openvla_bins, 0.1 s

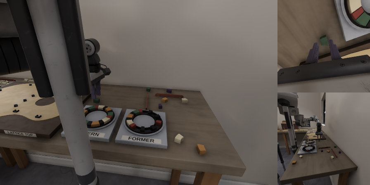R -207 10 699, -2 90 44, -31 41 -86, 29. Base. Camera 1220, 2 -90 -44

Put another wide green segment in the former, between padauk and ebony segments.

128 131 129 128 128 128 68 128 128 128
